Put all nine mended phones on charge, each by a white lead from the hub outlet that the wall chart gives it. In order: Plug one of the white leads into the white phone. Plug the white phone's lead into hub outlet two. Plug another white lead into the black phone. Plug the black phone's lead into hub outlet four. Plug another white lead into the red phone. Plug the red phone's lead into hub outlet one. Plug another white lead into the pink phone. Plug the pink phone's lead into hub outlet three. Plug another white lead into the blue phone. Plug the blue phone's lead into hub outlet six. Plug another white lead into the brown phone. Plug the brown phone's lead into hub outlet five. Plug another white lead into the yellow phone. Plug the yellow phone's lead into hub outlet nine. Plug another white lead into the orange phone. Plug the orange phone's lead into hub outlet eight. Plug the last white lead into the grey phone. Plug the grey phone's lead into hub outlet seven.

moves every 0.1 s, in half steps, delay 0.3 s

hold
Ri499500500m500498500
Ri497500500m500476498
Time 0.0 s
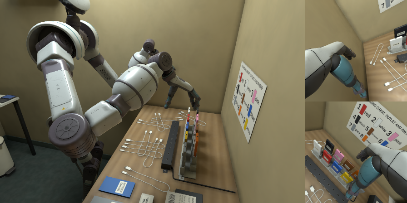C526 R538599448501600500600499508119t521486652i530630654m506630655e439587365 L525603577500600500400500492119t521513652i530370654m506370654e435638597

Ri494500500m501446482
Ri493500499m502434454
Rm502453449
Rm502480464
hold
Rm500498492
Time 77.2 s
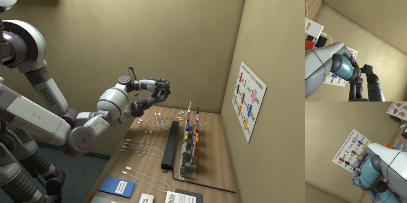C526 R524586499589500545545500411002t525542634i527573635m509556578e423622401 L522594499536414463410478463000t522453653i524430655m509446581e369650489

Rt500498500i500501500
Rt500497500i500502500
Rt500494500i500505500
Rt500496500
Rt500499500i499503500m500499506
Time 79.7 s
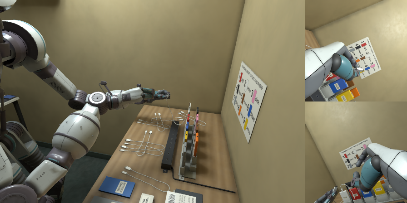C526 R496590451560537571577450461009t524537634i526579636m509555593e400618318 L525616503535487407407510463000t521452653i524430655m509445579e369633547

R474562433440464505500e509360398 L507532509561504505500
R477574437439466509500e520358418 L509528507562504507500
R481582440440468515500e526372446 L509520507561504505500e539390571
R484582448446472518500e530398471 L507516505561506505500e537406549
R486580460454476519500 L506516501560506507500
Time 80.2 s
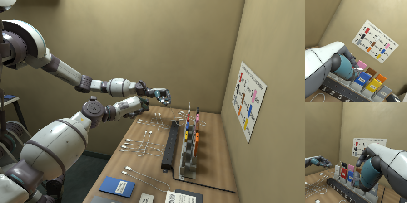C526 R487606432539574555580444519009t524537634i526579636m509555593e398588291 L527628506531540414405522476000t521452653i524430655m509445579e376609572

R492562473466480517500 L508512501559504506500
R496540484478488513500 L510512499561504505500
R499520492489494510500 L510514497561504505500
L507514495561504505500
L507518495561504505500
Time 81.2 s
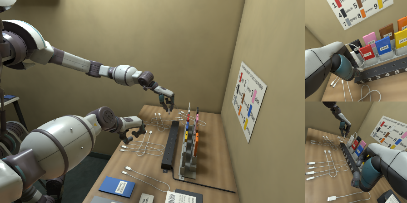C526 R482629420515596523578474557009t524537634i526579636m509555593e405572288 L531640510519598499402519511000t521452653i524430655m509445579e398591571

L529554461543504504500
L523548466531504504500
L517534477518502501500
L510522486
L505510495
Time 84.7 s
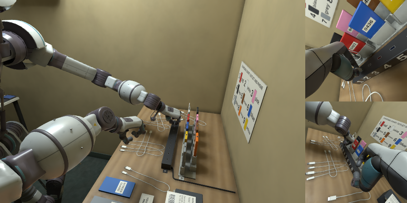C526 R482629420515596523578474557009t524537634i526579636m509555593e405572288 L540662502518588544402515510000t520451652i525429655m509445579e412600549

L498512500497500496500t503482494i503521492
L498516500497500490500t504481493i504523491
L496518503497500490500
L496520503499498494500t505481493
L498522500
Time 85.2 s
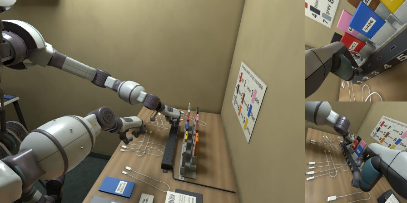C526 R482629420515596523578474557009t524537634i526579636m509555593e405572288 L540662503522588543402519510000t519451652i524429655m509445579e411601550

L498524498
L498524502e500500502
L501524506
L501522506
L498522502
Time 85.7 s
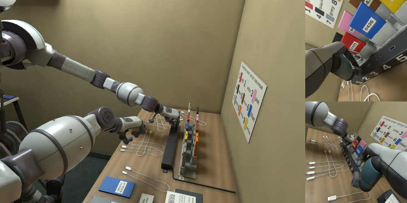C526 R482629420515596523578474557009t524537634i526579636m509555593e405572288 L540663502525587543403523509000t518448651i527428656m509445579e410602550

hold
hold
L498512500500500500500t506488497i501519493
L498504500t505492498i500516494
L498502500t505494499i500513496
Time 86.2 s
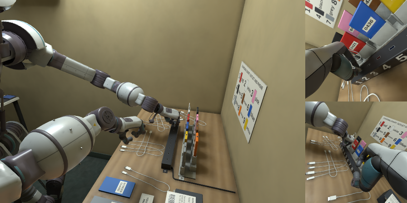C526 R482629420515596523578474557009t524537634i526579636m509555593e405572288 L540663503525587543403523509000t517448651i527428656m509445579e410602550

Lt505495499i500512496
Lt505496499i501510497
Lt505496499i501509497
Lt504496499
Lt504496499i501507498m500500501
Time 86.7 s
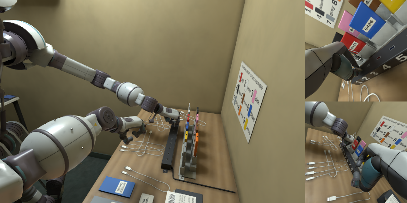C526 R483629420515596523578474557009t524537634i526579636m509555593e405572288 L540663502525587543403523509000t517451652i524428655m509445579e410602550

Lt504496499
Lt503496499m500500502
L498504500t503497499
L498506500i500506498m500500502
hold
hold
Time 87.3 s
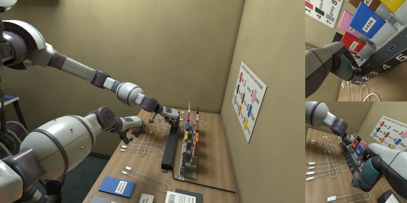C526 R483629420515596523578474557009t524537634i526579636m509555593e405572288 L540663502525587543403523509000t519452652i525429655m509445580e410602550

hold
Lt501498500i501503499
Lt499500500i500501500
Lt500501500i500499500
hold
L500502500t501502500i500499500
Lt500502500
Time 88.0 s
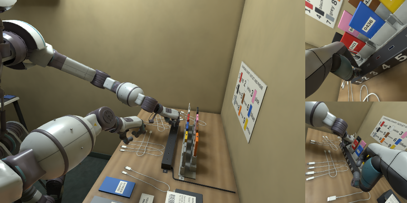C526 R483629420515596523578474557009t524537634i526579636m509555593e405572288 L540663502525587542403523509000t518453652i524427656m509445582e410602550

Lt500505500i499495499
Lt501506500i499494499m500500503
Li499496499m500498505
Lt502504501i500499500m500501508
hold
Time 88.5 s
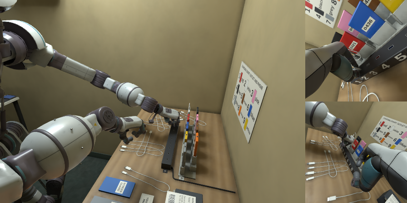C526 R483629420515596523578474557009t524537634i526579636m509555593e405572288 L540663502525587543403523509002t519456652i524424655m509445582e410602550

Lm499500503
L500498500i500501500m499500503
L500494498503502504500m500500502
L502488498505502505500
L503482495505504507500m500500501
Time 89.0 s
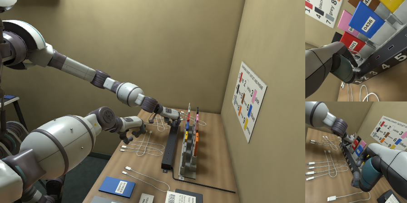C526 R483629420515596523578474557009t524537634i526579636m509555593e405572288 L540663502525587543403523509008t521462653i523422655m508445590e410602550

L503484493505504509500
L503486495505502507500
L502492498503500506500
hold
hold
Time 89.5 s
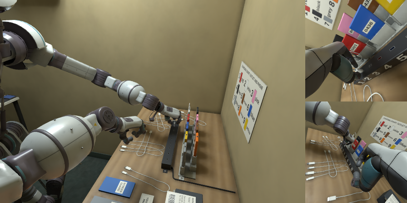C526 R483629420515596523578474557009t524537634i526579636m509555593e405572288 L540659501521587546402517513007t521462653i523422655m508445593e413599549

hold
hold
L500500500
L500498502
hold
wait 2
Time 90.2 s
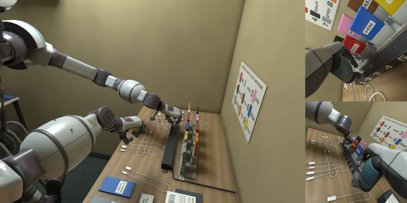C526 R483629420515596523578474557009t524537634i526579636m509555593e405572288 L540658501519587546402515512007t521462653i523422655m508445593e413599549

L498502500t500496500i500503500
L496502501t500494500i500504500
Li500504500
L498500500t500495500i500504500
Lt500495500i500504500
Lt500495500i500505500
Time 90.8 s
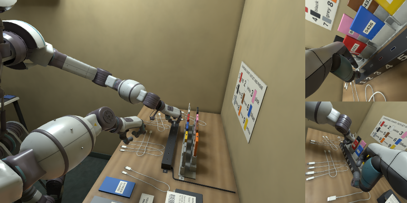C526 R483629420515596523578474557009t524537634i526579636m509555593e405572288 L540658502519587546402515512001t521457653i524426655m508445593e413599549

Lt500495500i500505500
Lt500498500i500502500
Lt501495498i501505498m500500499
Lt501492498i501508498m500500497
Lm500501496
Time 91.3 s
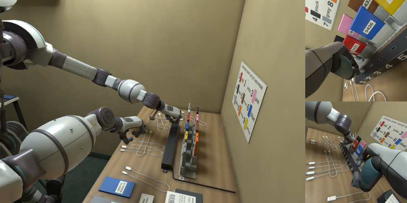C526 R483629420515596523578474557009t524537634i526579636m509555593e405572288 L540658502519587546402515512000t521451654i524430656m508445593e413599550

L502500498m500500496
L504502497m500500497
L504504497t501492498i502508498
L502508500500500498500
L498510502499500496500
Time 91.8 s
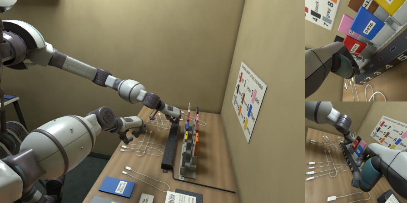C526 R483629420515596523578474557009t524537634i526579636m509555593e405572288 L540658501519587546402515512000t521450654i524431656m508445588e413599549

L496514503499500496500
hold
hold
L501510504
hold
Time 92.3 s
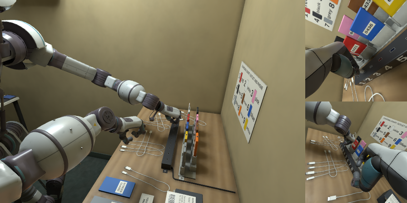C526 R482629420515596523578474557009t524537634i526579636m509555593e405572288 L540659501522586546402518512000t520449654i525431656m508445587e412600549

hold
L499512506497494496500
L499518508497488494500
L499520506499492496500
L499524506500496498500
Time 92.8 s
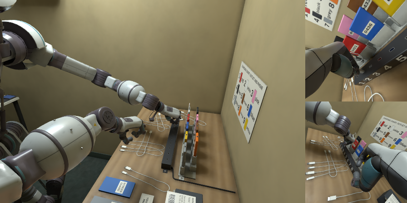C526 R482629420515596523578474557009t524537634i526579636m509555593e405572288 L540659501522586546402519511000t520449654i525431656m508445587e412601549

L499524506e498502498
L499526506
L501526508
L501526510
hold
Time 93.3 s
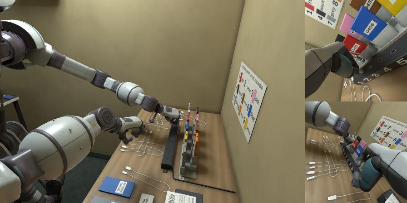C526 R482629420515596523578474557009t524537634i526579636m509555593e405572288 L540660501523586546403523507000t519448653i525430656m508445587e411601548

hold
L499526508
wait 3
R507502509495502505500 L501520508501502506500t503497499i501509497
R511502519492506511500 L503516506503506508500t503504500i500502498m500500502
R517502536485510522500 L505512505501508510500t502513500i498490500m500500505
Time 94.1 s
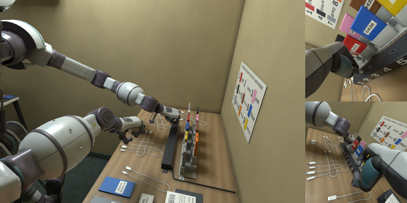C526 R482629420515596523578474557009t524537634i526579636m509555593e405572288 L540660501523586546403523507000t519447653i525430656m508445587e411602548

R519504550478514531500 L503506504501506510500t502515501i498489500m500500506
R521506564477518536500e603498596 L502500500501504506500t502514500i499492499
R523510573477522534500e605500612 L501490492t501506500i500498499m500500501
R521516586479528523500e595512622 L494490485
R522522596486532512500e577526624 L485488480500502500500
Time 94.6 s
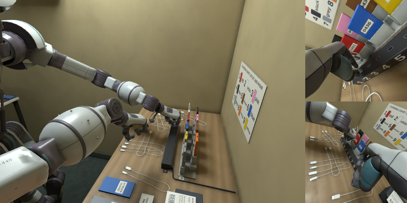C526 R485631428498599510585496552009t524537634i526579636m509555593e423573303 L540661501520586546402517512006t521460653i523421656m508446593e413600549

R523532604492534499500e560536623 L469480480500506500500
R522542610495536491500e546546625 L452476487502510500500
R520552612496536486500e537552628 L431470500504516499500
R498500500500500500500 L498500500500500500500
R487480453 L530518500
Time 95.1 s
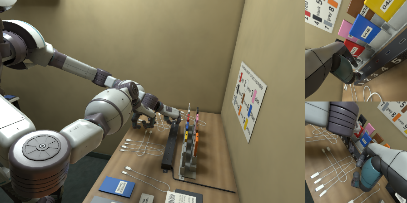C526 R491636452485599501596514525009t524537634i526579636m509555593e442580336 L536656497522586546403517515010t522464653i523420655m508446593e410599552

hold
hold
hold
R499498506
R497492492
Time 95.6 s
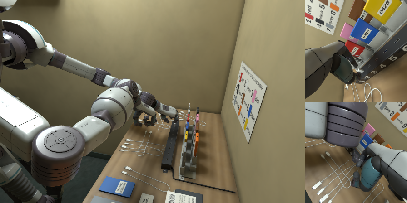C526 R492637454486599502597513521009t524538634i526579636m509555593e442581336 L534655495523586546403517517010t522464653i523420655m508446593e410600552

R495484477 L497502496
R493474465 L492498497500502500500
R490468459e490474461 L479498505500504500500
R491470467 L460494516502506500500
R493478479 L445488524502510498500
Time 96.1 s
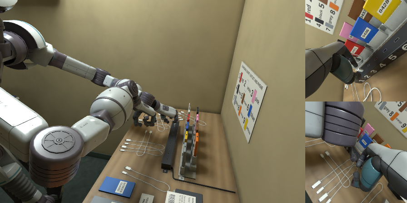C526 R491634452486599501597513521009t524538634i526579636m509555593e441579332 L534655496523586546403517517010t522464653i523420655m508446593e410600553

R495490491 L435482540502518498500e442476577
L431474554504524497500e431458593
R501502508499502494500 L436462574506530497500e420440603
R503508518500504488500 L444460589506536497500e412428604
R503512538501510480500 L458458601506540497500e409414600
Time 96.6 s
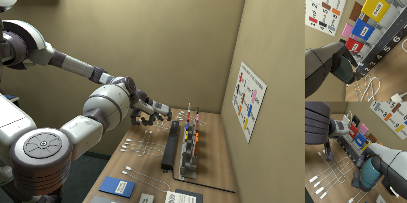C526 R489628445486599501597513522009t524538634i526579636m509555593e440575327 L520651503530584545406518528010t522464653i523420655m508446593e396594570

R508516557502514475500 L471454607506544497500
R513526577501516478500 L484454610506546497500
R516536585498520484500 L492460608506546497500
R515540579499518492500e524532596 L497468589504536497500
R515538564498514498500e518520580 L500474567502526498500
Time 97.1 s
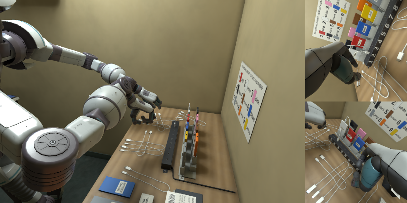C526 R491631455502600504599498513009t524538634i526579636m509555593e442582338 L509639528548580536423518561010t522464653i523420655m508446593e373572594

R514536553498512502500e511520573 L499480551502520498500e486448516
R514540555498514502500e507524576 L501478546502518498500e490456512
R514560567499516504500e503532591 L499486536502516500500e497458508
R517574574499514504500e496534598 L502488530500510500500
R518578568498512502500e491532590 L503494518500504500500
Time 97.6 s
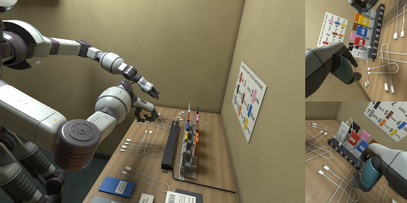C526 R496641473505600501600495498009t524538634i526579636m509555593e447589361 L508631547559577524444517581010t522464653i523420655m508446593e366555601

R514576555498510502500e487530575 L501500504500502500500
R508570539500508502500e486528557
R506554527
R502538516502502498500
R501522510
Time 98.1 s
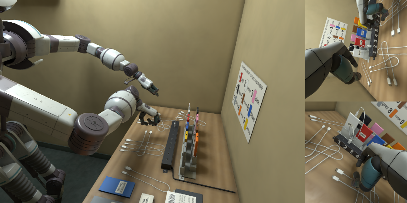C526 R500661491500600499599500487009t524538634i526579636m509555593e444597383 L508630552562576521450517585010t522464653i523420655m508446593e366549602

hold
R500502500500500500500
hold
L500500500
R498498498500498500500
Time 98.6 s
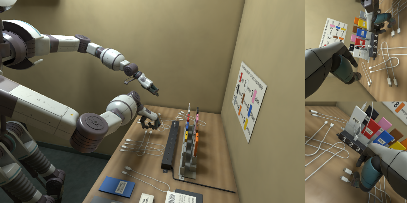C526 R500668494500600500599500485009t524538634i526579636m509555593e443600387 L508629552561576521450517585010t522464653i523420655m508446593e366549602

R495488497498494500500
R490470489498486500500
R481450481496474501500e519468451
R474440472494462501500
R467440466492454501500
R462454463490450501500
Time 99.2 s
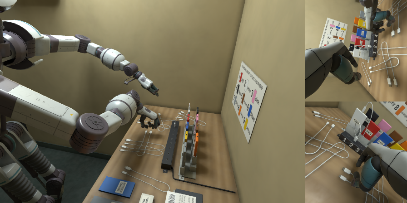C526 R499664492500600498600499493009t524538634i526579636m509555593e445596381 L508629552561576521450517585010t522464653i523420655m508446593e366549602

R462474461490448501500e509460422
R462490461492446499500e505462422
R460500459492446499500
R457506456492446499500
R457508456493446497500
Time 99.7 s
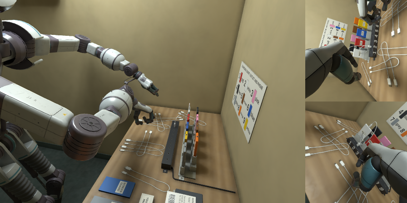C526 R489652482505599490593499537009t524538634i526579636m509555593e448585360 L508629552562576521450517585010t522464653i523420655m508446593e366549602

R455512456495448497500e489468427
R455514456495448497500
R457522456495452497500
R462534459497458496500
R464546463497464496500
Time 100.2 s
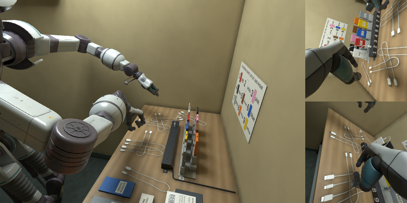C526 R478654471516598488563499577009t524538634i526579636m509555593e446578341 L508629551562576521450517585010t522464653i523420655m508446593e366549602

R471552470498472498500e486498472
R478548477498482498500e489502481
R488534486500490500500
R491522491500494500500
hold
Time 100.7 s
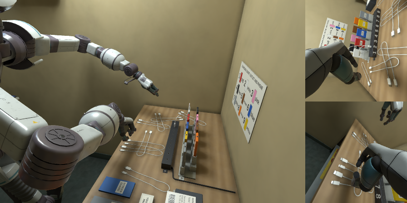C526 R469664461524597491534500594009t524538634i526579636m509555593e441577331 L508629551562576521450517585010t522464653i523420655m508446593e366549602

hold
hold
R494510503500498502500
R484520504
R477528505500496500500
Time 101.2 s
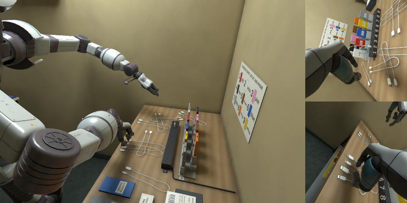C526 R467668460525597492530500595009t524538634i526579636m509555593e440578330 L508629552561576521450517585010t522464653i523420655m508446593e366549602

R473534506500494500500
R479534505
R486530502500498500500
R494522501500498500500
R498518498
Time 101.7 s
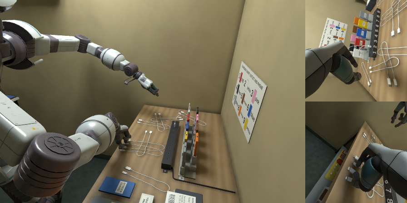C526 R462675461524597493527500596009t524538634i526579636m509555593e439583331 L508629552561576521450517585010t522464653i523420655m508446593e366549602

R498518498
R497518496i499502503
Ri499503503
Ri499504504
hold
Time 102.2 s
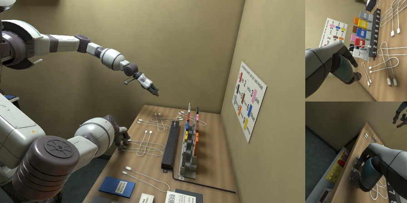C526 R461677462525597495526499597008t524538634i527577633m509555593e438585331 L508630552561576521450517585010t522464653i523420655m508446593e366549602

Ri499505505
R503512495
R509504495496502501500i498506506e509490505
R515492494
R525476490496504499500i498506504
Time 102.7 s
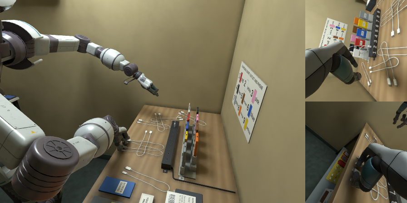C526 R460677462525597495525499597008t524538634i527577634m509555593e438585331 L508629552561576521450517585010t522464653i523420655m508446593e366549602

R531464491496506499500
R525464492496506501500i501498498
R519474493498504500500i501496497
R512486496i501496497
hold
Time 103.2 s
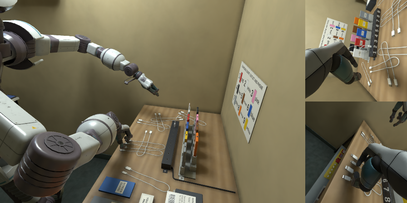C526 R466670459525597492529501596011t524537634i525583638m509555593e440579331 L508629552562576521450517585010t522464653i523420655m508446593e366549602

hold
hold
R490506501500498500500
R480514503500494500500
R470522504500492500500e496510503
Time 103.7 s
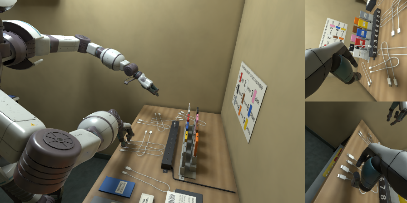C526 R468668459525597491530501595009t524537634i526579635m509555593e441578330 L508629552561576521450517585010t522464653i523420655m508446593e366549602

R467528507502490500500e496512503
R473530506502492502500
R484526502
R494518501500498500500
R498514500
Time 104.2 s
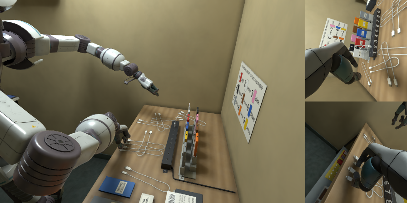C526 R461674460525597494523500597009t524537634i526579635m509555593e440581331 L508630552561576521450517585010t522464653i523420655m508446593e366549602

R498508500
hold
R500504500
hold
Ri500498500
Rt500502500i500495500
